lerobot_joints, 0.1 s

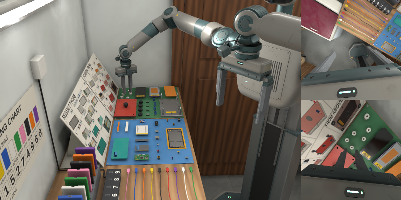R joints 47 103 -86 82 -73 54 -110, 266 -816 61, 1 1 -100, -99 11 -1, 32. L joints 116 37 -88 112 -64 98 -103, 499 152 426, 0 0 -100, 0 -100 0, 128. Torso joints 803. Base. Camera 1152 577 843, -54 -70 -46, -79 62 -2
{"right_j1.pos": 47.2, "right_j2.pos": 102.9, "right_j3.pos": -86.0, "right_j4.pos": 81.9, "right_j5.pos": -72.5, "right_j6.pos": 54.1, "right_j7.pos": -110.4, "right_grip.pos": 25, "left_j1.pos": 115.6, "left_j2.pos": 37.1, "left_j3.pos": -87.6, "left_j4.pos": 112.1, "left_j5.pos": -64.2, "left_j6.pos": 98.3, "left_j7.pos": -102.5, "left_grip.pos": 100, "t1.pos": 802.8, "forward.pos": 0.0, "left.pos": 0.0, "turn_left.pos": 0.0}

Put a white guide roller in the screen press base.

{"right_j1.pos": 46.4, "right_j2.pos": 101.7, "right_j3.pos": -87.5, "right_j4.pos": 80.6, "right_j5.pos": -72.4, "right_j6.pos": 51.8, "right_j7.pos": -110.0, "right_grip.pos": 25, "left_j1.pos": 115.6, "left_j2.pos": 37.1, "left_j3.pos": -87.6, "left_j4.pos": 112.2, "left_j5.pos": -64.2, "left_j6.pos": 98.3, "left_j7.pos": -102.6, "left_grip.pos": 100, "t1.pos": 802.9, "forward.pos": 0.0, "left.pos": -0.1, "turn_left.pos": 0.0}
